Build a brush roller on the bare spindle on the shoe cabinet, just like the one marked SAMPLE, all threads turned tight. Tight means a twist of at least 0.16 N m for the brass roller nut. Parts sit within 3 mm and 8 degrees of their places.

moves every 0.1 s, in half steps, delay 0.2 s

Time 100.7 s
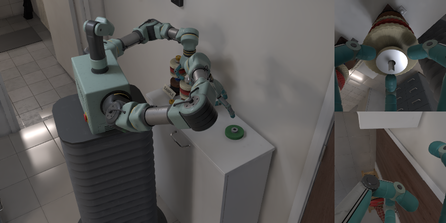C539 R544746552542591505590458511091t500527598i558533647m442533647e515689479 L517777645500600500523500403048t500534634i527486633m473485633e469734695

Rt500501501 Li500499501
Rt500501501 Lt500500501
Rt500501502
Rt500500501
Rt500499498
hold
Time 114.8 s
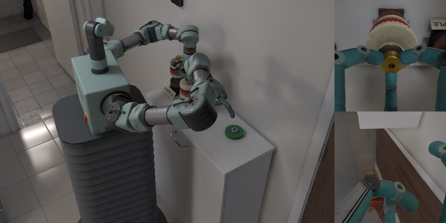C539 R544746552542591505590458511091t500527598i558533647m442533647e514689479 L517773644500600500411500545024t500522632i516491632m482491632e471736693

Rt500500501 L497498500500560500500
L497498500500592500500
Rt500501501 L496498499500618500500
Rt500501501 L496498499500630500500
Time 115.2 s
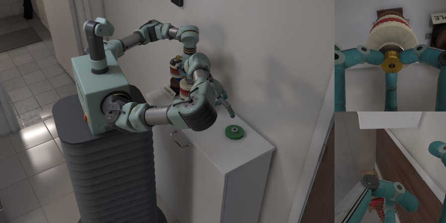C539 R544746552542591505590458511091t500527598i558533647m442533647e514689479 L517773644500600500417500556024t500522632i516491632m482492632e471734693

Rt500501502 L496498499499634499500
Rt500500501 L497498500499636499500
Rt500499498 L497498500499638499500
L497498500500638500500
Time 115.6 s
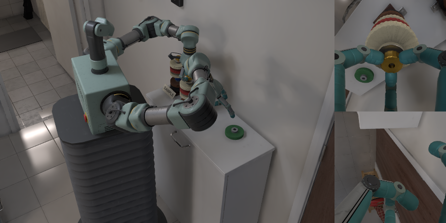C539 R544746552542591505590458511092t500528600i558533647m442533647e514689479 L517773644500600500477500597024t500522632i517492632m483491632e470729694

L497498500501638499500
L499498499501636499500
L499498499500636500500e499480499
L499498499500636500500
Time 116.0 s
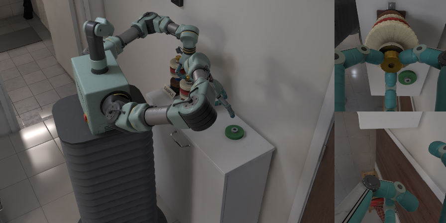C539 R544746552542591505590458511091t500527598i558533647m442533647e514689479 L516773644500600500553500585024t500522632i517491632m483491632e469723695

L497498500500638500500i492505494
Rt500500501 L499498499500638500500
L499498499500622500500
Rt500501501 L499498499500594500500
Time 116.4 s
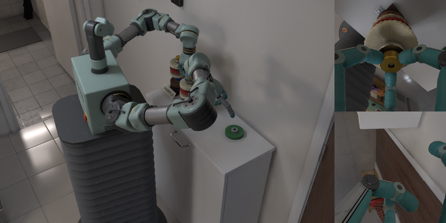C539 R544746552542591505590458511091t500527598i558533647m442533647e514689479 L516773644500600500595500532024t500521632i517491632m483491632e468719695

Rt500501502 L499498499500568500500
L499498499500552500500
L499498499500546500500
Rt500499498 L499498499500544500500
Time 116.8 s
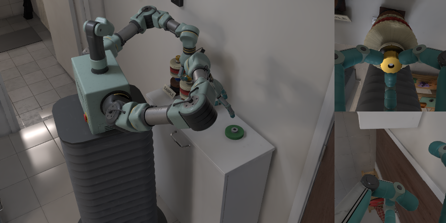C539 R544746552542591505590458511092t500528599i558533647m442533647e514689479 L516773645500600500593500464024t500521631i517491632m483491632e467715695

Rt500499497 L499498499500560500500
L499498499500588500500
L499498499500616500500
L499498499499630499500
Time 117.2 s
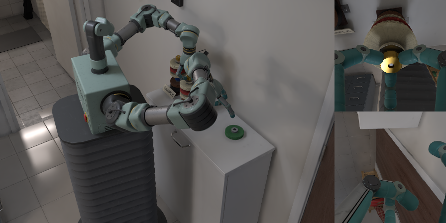C539 R544746552542591505590458511092t500528599i558533647m442533647e514689479 L516773645500600500582500443024t500521631i517491632m483491632e467714695

L499498499499636499500
Rt500500501 L499498499499636499500
L500498497501638499500
L500498497501638499500
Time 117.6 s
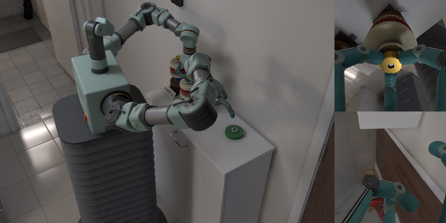C539 R544746552542591505590458511091t500527597i558533647m442533647e514689479 L517773645500600500523500403024t500521631i517491632m483491632e466710694

Rt500500501 L500498497501638499500
Rt500501502 L500498497500636500500
L500498497500636500500
L500498497500636500500
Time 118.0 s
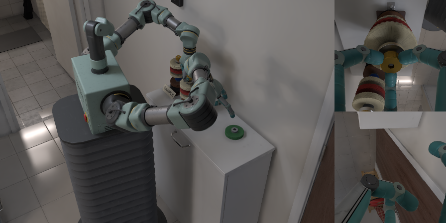C539 R544746552542591505590458511091t500527599i558533647m442533647e514689479 L517773645500600500447500415024t500521631i517491631m483491632e466707693

Rt500499498 L497498497500614500500
Rt500499497 L497498497500572500500
hold
L499498499
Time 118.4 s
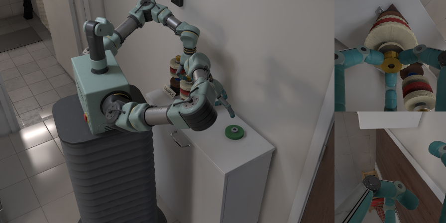C539 R544746552542591505590458511092t500528600i558533647m442533647e514689479 L517774644500600500403500475024t500521632i517491631m482491632e466704692

hold
hold
Rt500500501 L499498499500496500500t500495498i494504497m507505496
L499498499500492500500t500498499i498502499m502502499
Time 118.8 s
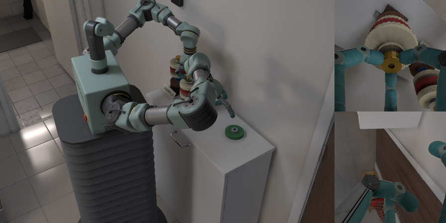C539 R544746552542591505590458511091t500527597i558533647m442533647e514689479 L517774644500600500401500489024t500521632i517491631m482491632e466704692

Rt500500501 L499498499500482500500t500501500i501500500m499500500
Rt500500502 L497498500500468500500t500502500i502499500m498499500
Rt500501502 L497500500500434500500t500503500i503498500m497498500
L496498502500402500500
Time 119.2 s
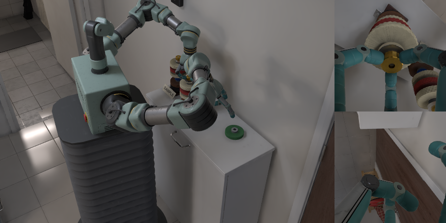C539 R544746552542591505590458511091t500527598i558533647m442533647e514689479 L517773644500600500401500487025t500522632i517491632m482491632e466704692

L496498502500376500500t500502500
Rt500499498 L496498502500366500500t500500499
Rt500499497 L496498502500364500500t500499500i502498500m499499500
L496498502501364499500t500500501e503524506
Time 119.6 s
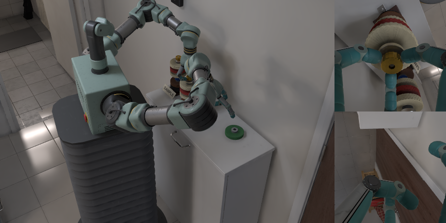C539 R544746552542591505590458511092t500528600i558533647m442533647e514689479 L517774644499600500413499450031t500525632i520490632m479489633e466705692

L494498500501364499500t500500501
L494498500500364500500i501499501m500499500
L494498500500364500500
Rt500500501 L496498499500364500500
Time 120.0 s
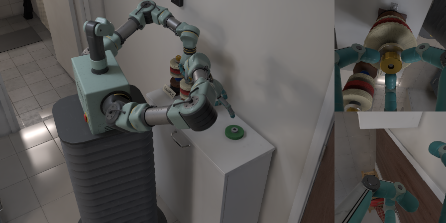C539 R544746552542591505590458511091t500527597i558533647m442533647e514689479 L517774645500600500473500404033t500525632i521488632m478488633e466709694

L496498499500362500500
L496496499500362500500
Rt500500502 L496498499500362500500
Rt500501502 L496498499500364500500
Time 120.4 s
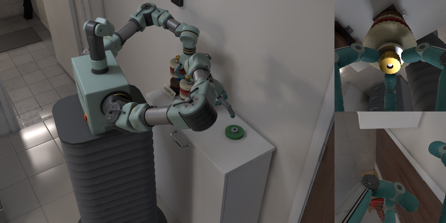C539 R544746552542591505590458511091t500527598i558533647m442533647e514689479 L517774644500600500557500418034t500525632i522487633m478487633e467712694

Rt500501502 L496498499500364500500
L499498499500364500500
Rt500499498 L497498497500364500500e508534500
Rt500499497 L499498499500364500500
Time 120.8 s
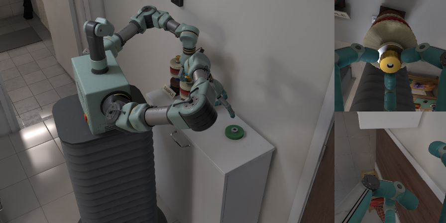C539 R544746552542591505590458511092t500528600i558533647m442533647e514689479 L516774644500600500599500483034t500525632i522487633m478487633e467716695

L499498499500364500500
L499498499500364500500
L499498499500364500500
L499498499500364500500
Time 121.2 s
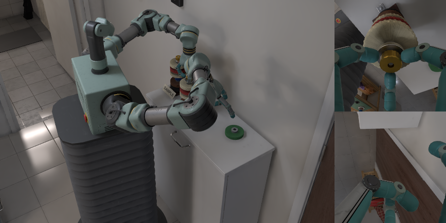C539 R544746552542591505590458511091t500527598i558533647m442533647e514689479 L516774644500600500587500549034t500525632i522487633m478487633e468721695

Rt500500501 L499498499500362500500
L500498500500362500500
Rt500500501 L499498501500364500500
Rt500500501 L499498501500372500500
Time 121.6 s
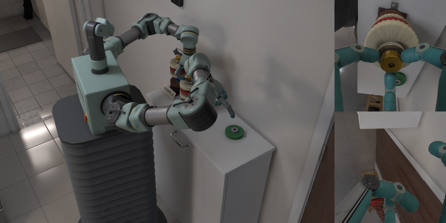C539 R544746552542591505590458511091t500527598i558533647m442533647e514689479 L517774644500600500518500598034t500525632i522487633m478487633e469726695

Rt500501502 L497498500500408500500
L497498500500448500500
hold
Rt500499498
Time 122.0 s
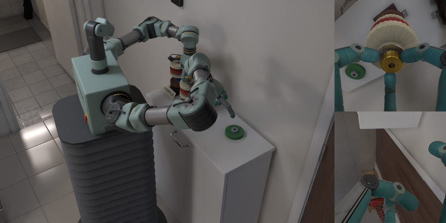C539 R544746552542591505590458511092t500527599i558533647m442533647e514689479 L517774644500600500448500585034t500525633i522487633m478487633e470730694

Rt500499497
hold
hold
L497498500500502500500t500495500i496502500m504502500
L497496500500506500500m504503500
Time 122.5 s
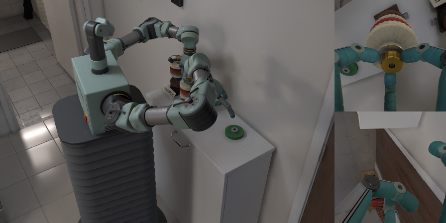C539 R544746552542591505590458511091t500527598i558533647m442533647e514689479 L517774644500600500441500581034t500525633i522487633m478487633e470731694

Rt500500501 L497496500500510500500t500495500i495503500m504503500
L497496500500516500500t500501500i495503500m504503500
Rt500500501 L499498499500526500500i495503500m501500500
Rt500500501 L499498499500542500500t500499498i498501498m503501498
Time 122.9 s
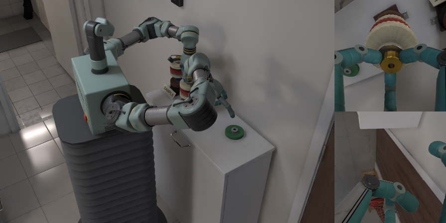C539 R544746552542591505590458511091t500527598i558533647m442533647e514689479 L517774644500600500444500583027t500522633i518490633m482490633e470731694

Rt500501502 L496498499500572500500t500495497i495503496m506502496e500494500
L496498502499602499500t500493497m507504496
L496498502499624499500i495504496
Rt500499498 L497498500500634500500m505504497
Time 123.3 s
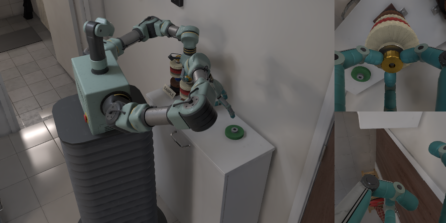C539 R544746552542591505590458511092t500527599i558533647m442533647e514689479 L517774644500600500462500593026t500524633i516490633m483490633e470729694

Rt500499497 L496498499500636500500
L497498500500638500500t500494497i494505496m506505496
L497498500500638500500i493506495m507506495
L497496500500638500500t500493496
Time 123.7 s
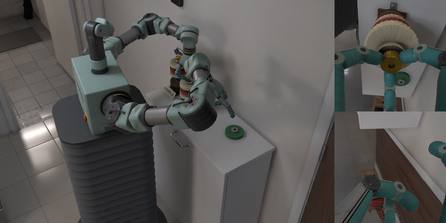C539 R544746552542591505590458511091t500527598i558533647m442533647e514689479 L516774644500600500543500590025t500522633i516490632m483490632e469725695

L497496500500636500500
Rt500500501 L497496500499636499500
L499496501499636499500m507507495
L499496501499638499500
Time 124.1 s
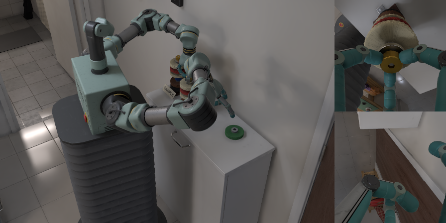C539 R544746552542591505590458511091t500527597i558533647m442533647e514689479 L516774644499600500594501534024t500522632i517490632m484490632e468720695

Rt500500502 L500496500501638499500
Rt500501502 L500496500501638499500
Rt500501502 L500498500501638499500
L500496500500636500500
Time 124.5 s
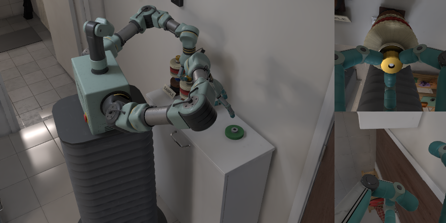C539 R544746552542591505590458511092t500527599i558533647m442533647e514689479 L516774645500600500590500457024t500522632i516490632m483490632e467715695

Rt500499498 L500496497500636500500
Rt500499497 L500496497500636500500
L500496497500638500500
L500496497500638500500
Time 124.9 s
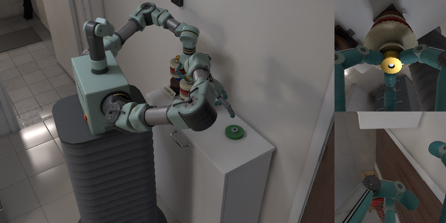C539 R544746552542591505590458511092t500528599i558533647m442533647e514689479 L517774645500600500534500406024t500522632i516490632m483490632e466711694

L500496497500638500500
L498496496500638500500
Rt500500501 L498498496500638500500
L498496496500636500500
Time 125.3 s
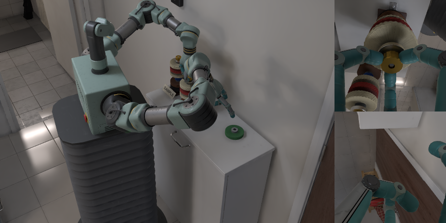C539 R544746552542591505590458511091t500527597i558533647m442533647e514689479 L517774645500600500457500410024t500522632i516490632m483490632e466708693

Rt500500501 L498496496500636500500
Rt500500501 L498496496500630500500
Rt500501502 L497496497500594500500
L497496497500552500500t500494497i494507495m507507495
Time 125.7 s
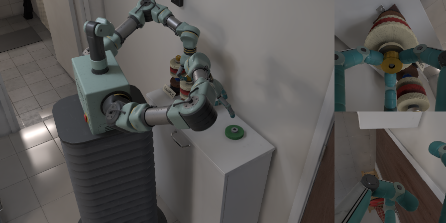C539 R544746552542591505590458511091t500527599i558533647m442533647e514689479 L517774645500600500406500466024t500522632i516490632m483490632e466705692

hold
Rt500499498
Rt500499497
hold
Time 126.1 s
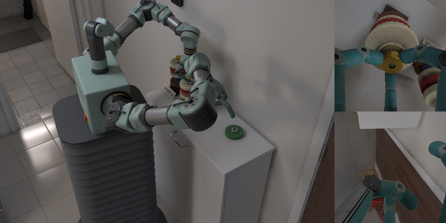C539 R544746552542591505590458511092t500528600i558533647m442533647e514689479 L517774644500600500400500498024t500523632i516491632m483491632e466703692

L496496499500498500500t500496499i497503498m504503498
L496496499500494500500t500500499i499500500m501500500
L496496499500486500500t500502500i501499500m499499500
Rt500500501 L496498499500476500500t500503500i503499500m498499500
L497498500500452500500t500504500i504499499m497499499
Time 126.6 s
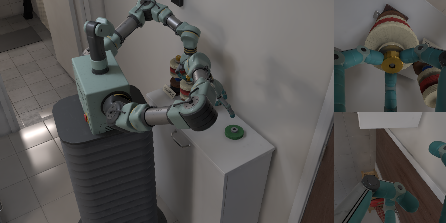C539 R544746552542591505590458511091t500527597i558533647m442533647e514689479 L517774644500600500400500497025t500523633i516491632m482490633e466703692

Rt500500501 L496498502500416500500t500502500
Rt500500501 L497498503500386500500m498500499
Rt500501502 L496498502500368500500t500499500i502498500m498499500
L496498502500364500500i502498501e505526507
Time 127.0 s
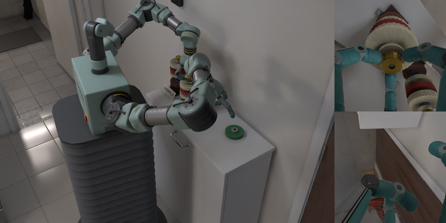C539 R544746552542591505590458511092t500527598i558533647m442533647e514689479 L517774644499600500406499465033t500527633i520489632m479489632e466704692

L496498502500362500500t500499500
Rt500499498 L496498502500362500500
Rt500499497 L496498502500360500500m500499500
L494498500500360500500
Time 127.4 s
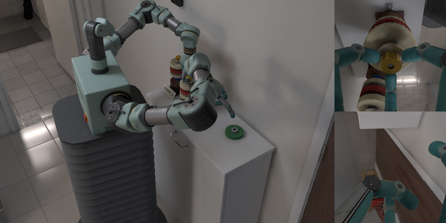C539 R544746552542591505590458511092t500528600i558533647m442533647e514689479 L517774644499600500449499414035t500526633i521488632m478488632e466707693

L494498500500360500500
L496498499500362500500
L496498499500362500500
Rt500500501 L496498499501362501500
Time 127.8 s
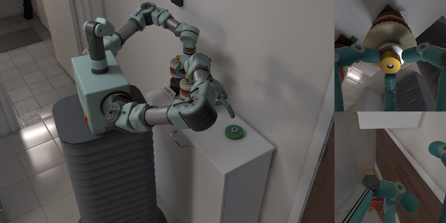C539 R544746552542591505590458511091t500527597i558533647m442533647e514689479 L517774645500600499536499407035t500526633i522487633m478487632e466711694

L496498499501360501500
L496498499500360500500
Rt500500502 L497498497500362500500
L497498497500362500500
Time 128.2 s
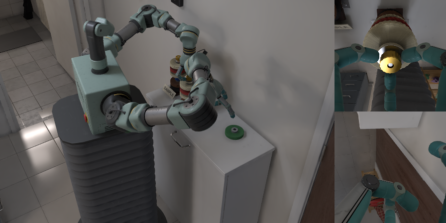C539 R544746552542591505590458511091t500527598i558533647m442533647e514689479 L517774644500600500592500460035t500526633i522487633m478487632e467714695

Rt500501502 L497498497500362500500
L499498499500362500500
Rt500500498 L499498499500362500500e510538498
Rt500499497 L499498499500360500500
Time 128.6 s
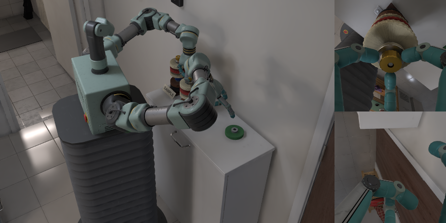C539 R544746552542591505590458511092t500527600i558533647m442533647e514689479 L516774644500600500596500528035t500526633i522487633m478487632e468718695

L499498499500360500500
L499498499500360500500
L499498499499362501500
L499498501499362501500
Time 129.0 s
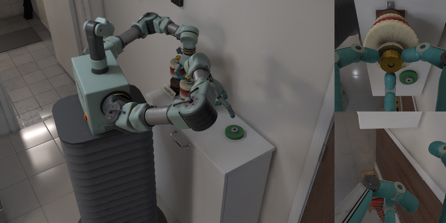C539 R544746552542591505590458511091t500527598i558533647m442533647e514689479 L517774644500600500547500588035t500526633i522487633m478487632e469724695

Rt500500501 L499498501500362500500
L499498501500386500500
L497498500500428500500
Rt500501501
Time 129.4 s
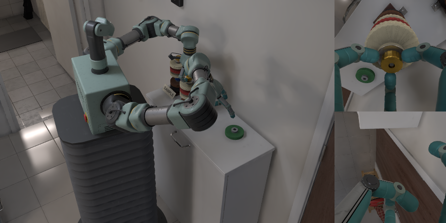C539 R544746552542591505590458511091t500527598i558533647m442533647e514689479 L517774644500600500460500592035t500526633i522487633m478487632e470729694

Rt500501502 L497498500500490500500
hold
hold
Rt500499498 L497496500500502500500t500495500i496502500m503502500
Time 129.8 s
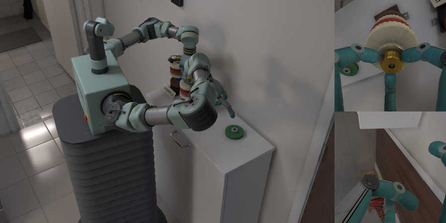C539 R544746552542591505590458511092t500528600i558533647m442533647e514689479 L517774644500600500441500581035t500526633i522487633m478487632e470731694

Rt500499497 L497496500500506500500m504502500
L497496500500510500500t500495500i496503500
L497498500500516500500t500501499i496503500m504502500
L499498499500526500500t500502499i496503500m504502500
L499498499500542500500t500500499i499500500m501500500
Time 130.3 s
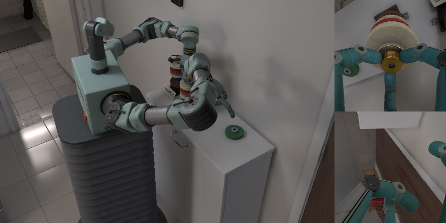C539 R544746552542591505590458511091t500527598i558533647m442533647e514689479 L517774644500600500443500582028t500523633i518489633m481489632e470731694

Rt500500501 L497498500500572500500t500496498i497502497m503502497
L496498502501602499500t500492497i494504495m506503496
Rt500500501 L496498502501624499500t500493497i495504496m504503497
Rt500500501 L497496500499634499500t500495498i496505497
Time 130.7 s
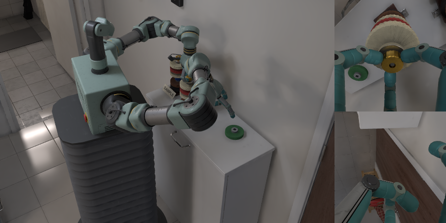C539 R544746552542591505590458511091t500527597i558533647m442533647e514689479 L517774644499600500457500590027t500525633i517490633m482490633e470729694

Rt500501502 L497496500500636500500t500495498i495506497
L497498500500636500500t500494497i495507495m504503497
L496498502500636500500i494508495m505504497
Rt500499498 L497498500500638500500t500493496i493508494
